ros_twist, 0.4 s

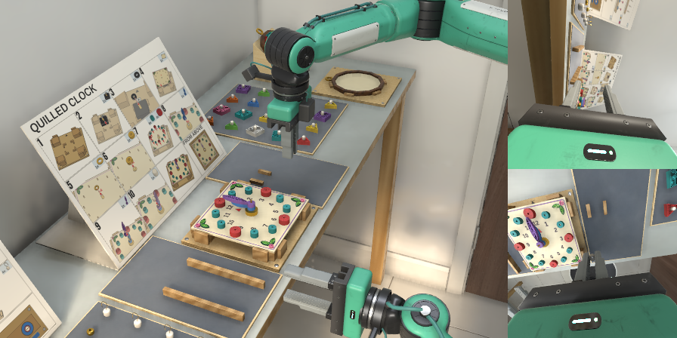R 602 -110 112, 0 1 -100, -1 -100 -1, 11. L 476 188 59, 100 1 1, -1 0 100, 44. Base. Camera 207 874 768, 36 -75 -55, -91 -42 -3

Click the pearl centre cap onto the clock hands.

right_twist: {linear: {x: 0.057, y: 0.245, z: -0.010}, angular: {x: -0.02, y: -0.01, z: 0.01}}
right_gripper: {position: 0.000}
left_twist: {linear: {x: 0.000, y: 0.001, z: 0.000}, angular: {x: 0.00, y: 0.00, z: 0.00}}
left_gripper: {position: 0.044}
cmd_vel: {linear: {x: 0.000, y: 0.000}, angular: {z: 0.000}}
